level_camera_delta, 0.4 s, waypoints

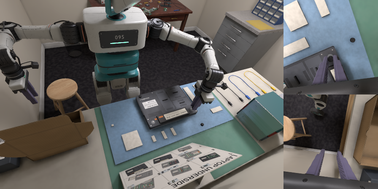R -508 654 464, 0 100 0, 37 0 -93, 40. L 385 695 494, 0 100 0, 12 0 -99, 17. Base. Camera 1631, 7 77 63, 100 -9 0

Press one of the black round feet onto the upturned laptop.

R500500500 L498503501500500500483 B500500500
